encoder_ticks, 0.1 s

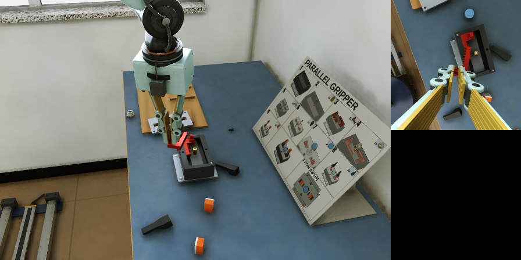R joints -14 29 112 7 34 -56, 711 198 156, 5 8 -100, 90 -43 1, 9. Torso joints 22. Camera 628 -513 710, 16 78 -60, 98 -20 1
1884,2383,3326,2127,2438,1413,9,22

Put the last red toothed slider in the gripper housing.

1919,2409,3280,2176,2468,1206,0,22
